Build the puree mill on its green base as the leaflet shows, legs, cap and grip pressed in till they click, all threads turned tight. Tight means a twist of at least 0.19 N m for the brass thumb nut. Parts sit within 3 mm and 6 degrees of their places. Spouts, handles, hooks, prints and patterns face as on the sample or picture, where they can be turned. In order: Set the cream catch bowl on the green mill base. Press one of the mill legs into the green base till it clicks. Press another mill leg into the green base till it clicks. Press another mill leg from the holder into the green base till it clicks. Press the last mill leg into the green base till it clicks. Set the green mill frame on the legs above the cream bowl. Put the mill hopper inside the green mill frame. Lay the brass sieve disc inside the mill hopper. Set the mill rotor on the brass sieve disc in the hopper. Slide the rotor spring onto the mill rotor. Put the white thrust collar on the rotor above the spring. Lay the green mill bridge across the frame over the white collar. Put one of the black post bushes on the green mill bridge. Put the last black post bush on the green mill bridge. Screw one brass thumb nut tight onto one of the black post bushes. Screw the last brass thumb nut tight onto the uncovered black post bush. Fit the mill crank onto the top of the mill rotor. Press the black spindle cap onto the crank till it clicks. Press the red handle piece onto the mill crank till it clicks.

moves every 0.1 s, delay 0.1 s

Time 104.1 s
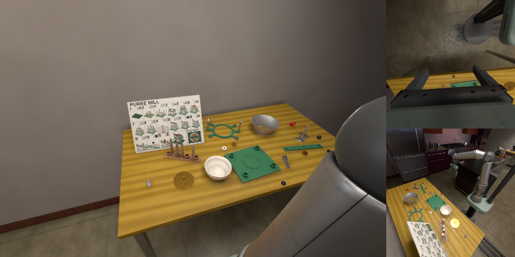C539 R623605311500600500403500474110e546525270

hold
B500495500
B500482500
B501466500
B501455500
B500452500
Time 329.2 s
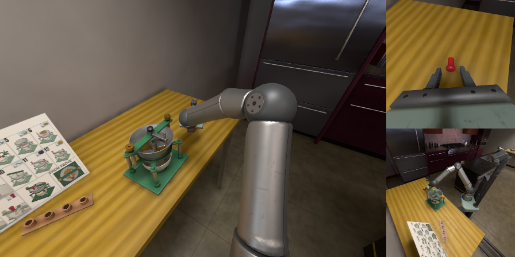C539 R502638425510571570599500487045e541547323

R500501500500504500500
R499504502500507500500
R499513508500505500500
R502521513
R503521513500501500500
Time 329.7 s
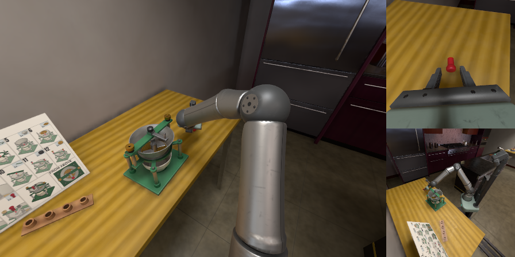C539 R502639426514571569598500480045e540549326

R502517510e502514514
R502509506
R501504502
hold
R500500500500500500460
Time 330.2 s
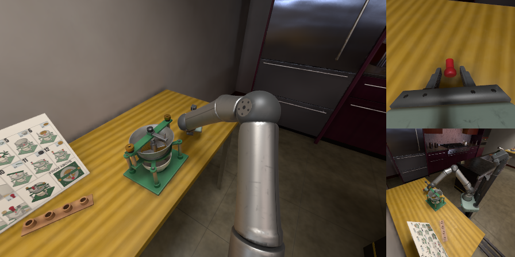C539 R503648431515571569598500479045e540555331

R501500500500500500460
R500500500500500500467
hold
hold
hold
R500488500
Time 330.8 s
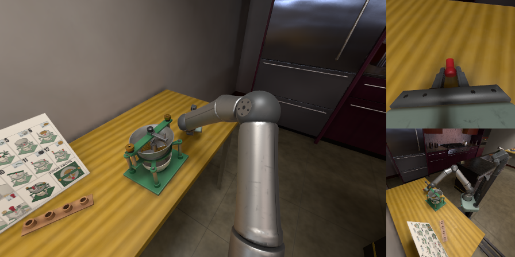C539 R503648431515571569598500479027e540555331

R500474500
R500459500
R500449500e504482480
R499443497499500500500e506482479
R498443494496501500500e504484481
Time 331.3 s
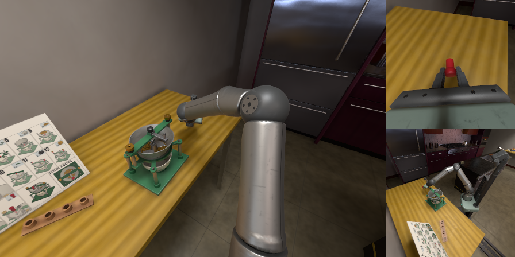C539 R503634431515571569598500479027e540548324

R495451486492504502500e502488484
R493460477488506503500e501491488
R491472470484507504500
R489482466481507505500
R488488464480508506500
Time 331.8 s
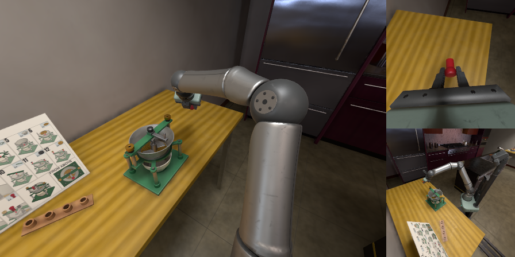C539 R500606421516582554596500471027e541542317

R488488463480508507500
R487488463481508508500
R487488463481509508500
R487488463481509508500
R487487464481509509500
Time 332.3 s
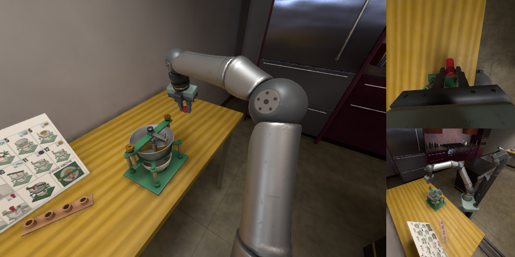C539 R493599401509598519591500457027e541541316

R487487464481509510500
R486487464482509510500e507503501
R486486464482509510500
R487486464482508511500
R486486464483508512500
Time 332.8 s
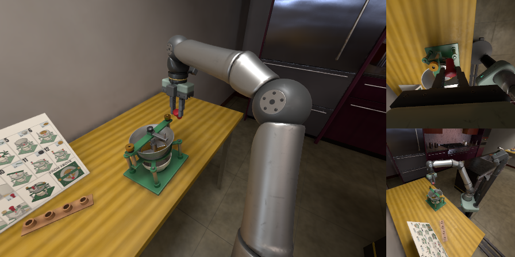C539 R485590380490598485583500444027e543542316

R486485465484509512500
R486485467484509512500
R487487470485508512500
R490490478489506509500
R494493485493504506500
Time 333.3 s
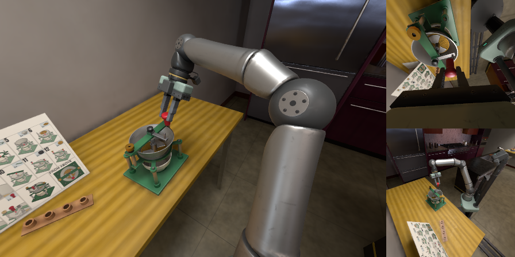C539 R477582362464585461573501432027e549539310

R497497493
R500500498499501500500
hold
hold
hold
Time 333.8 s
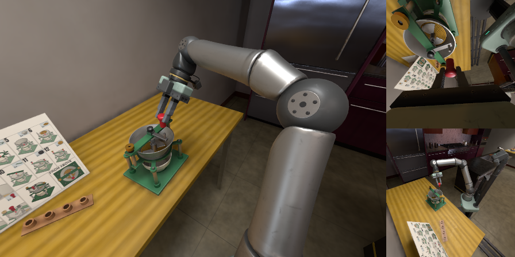C539 R475580358458580458571500429027e551538308

hold
R500510500
R501518500
R501517500
R501512500
R500509500
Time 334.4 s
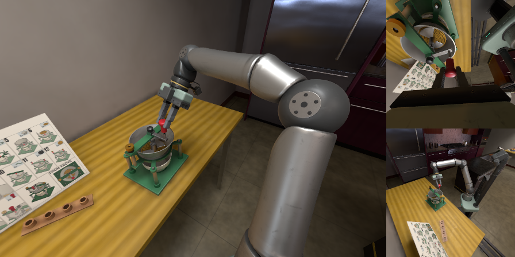C539 R475586358458580458571500429027e552539308

R500507500
R500504500
hold
R500500500
hold
R499500499500502500500
R496500495500511501500
